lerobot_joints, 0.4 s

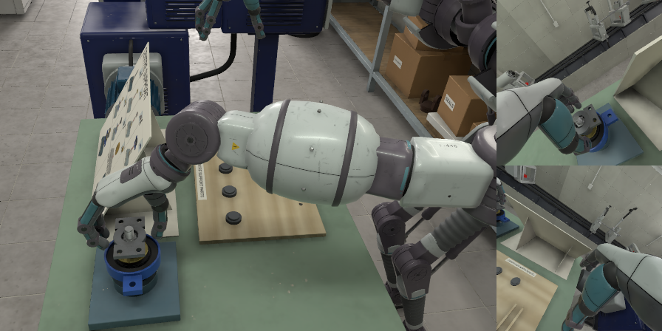R joints 120 41 -69 116 66 -98 68, 693 -85 1198, 0 0 -100, 100 0 0, 119, tips 21 -14 152, 30 130 154, 6 130 155. L joints 122 54 -93 75 76 -56 27, 930 435 1048, 2 0 -100, -100 -3 -2, 71, tips 21 -13 153, 30 -104 155, 6 -104 154. Torso joints 434. Base. Camera 842 1037 1658, -15 -78 -61, -99 14 5
{"right_j1.pos": 120.3, "right_j2.pos": 41.4, "right_j3.pos": -69.0, "right_j4.pos": 116.3, "right_j5.pos": 66.1, "right_j6.pos": -98.1, "right_j7.pos": 68.5, "right_grip.pos": 100, "right_thumb_x.pos": 21.3, "right_thumb_y.pos": -13.6, "right_thumb_z.pos": 151.9, "right_index_x.pos": 30.0, "right_index_y.pos": 129.6, "right_index_z.pos": 153.6, "right_middle_x.pos": 5.7, "right_middle_y.pos": 130.3, "right_middle_z.pos": 154.5, "left_j1.pos": 121.7, "left_j2.pos": 53.9, "left_j3.pos": -92.6, "left_j4.pos": 74.8, "left_j5.pos": 75.8, "left_j6.pos": -56.3, "left_j7.pos": 27.4, "left_grip.pos": 59, "left_thumb_x.pos": 21.3, "left_thumb_y.pos": -12.8, "left_thumb_z.pos": 153.2, "left_index_x.pos": 30.2, "left_index_y.pos": -103.8, "left_index_z.pos": 155.1, "left_middle_x.pos": 5.6, "left_middle_y.pos": -103.7, "left_middle_z.pos": 154.1, "t1.pos": 434.4, "forward.pos": 0.0, "left.pos": 0.0, "turn_left.pos": 0.0}

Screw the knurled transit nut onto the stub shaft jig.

{"right_j1.pos": 120.5, "right_j2.pos": 41.3, "right_j3.pos": -68.9, "right_j4.pos": 116.4, "right_j5.pos": 66.2, "right_j6.pos": -98.3, "right_j7.pos": 68.6, "right_grip.pos": 100, "right_thumb_x.pos": 21.2, "right_thumb_y.pos": -13.5, "right_thumb_z.pos": 151.9, "right_index_x.pos": 30.0, "right_index_y.pos": 129.5, "right_index_z.pos": 153.6, "right_middle_x.pos": 5.7, "right_middle_y.pos": 130.2, "right_middle_z.pos": 154.5, "left_j1.pos": 125.1, "left_j2.pos": 56.5, "left_j3.pos": -92.4, "left_j4.pos": 80.6, "left_j5.pos": 75.5, "left_j6.pos": -60.2, "left_j7.pos": 30.0, "left_grip.pos": 59, "left_thumb_x.pos": 21.3, "left_thumb_y.pos": -13.0, "left_thumb_z.pos": 153.2, "left_index_x.pos": 30.2, "left_index_y.pos": -103.7, "left_index_z.pos": 155.1, "left_middle_x.pos": 5.4, "left_middle_y.pos": -103.7, "left_middle_z.pos": 154.1, "t1.pos": 433.4, "forward.pos": -0.1, "left.pos": 0.0, "turn_left.pos": 0.0}
